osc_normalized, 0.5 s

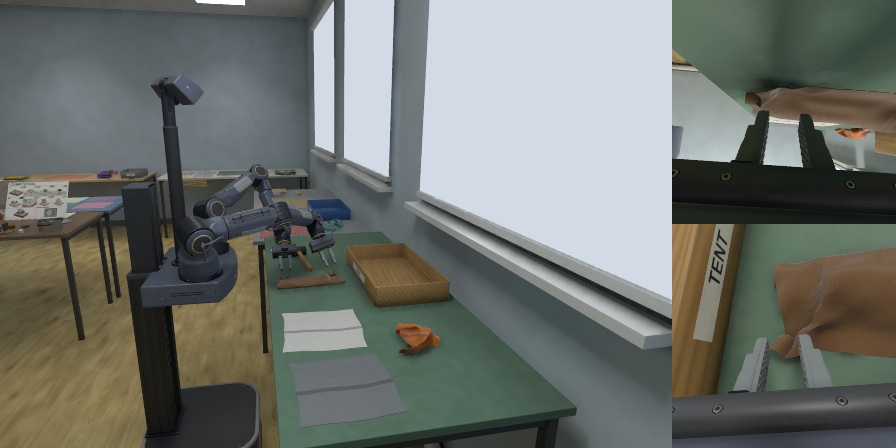R 585 98 60, 32 -54 -78, -95 -21 -24, 28. L 385 101 46, 2 -84 -54, 100 2 0, 28. Base. Camera 312 -1622 688, 17 95 -25, 99 -17 0

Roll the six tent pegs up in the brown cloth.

[-0.078, -0.110, 0.127, 0.129, 0.147, 0.246, 0.40, 0.006, 0.046, 0.083, 0.102, 0.004, -0.001, 0.40, 0.000, 0.000, 0.000]
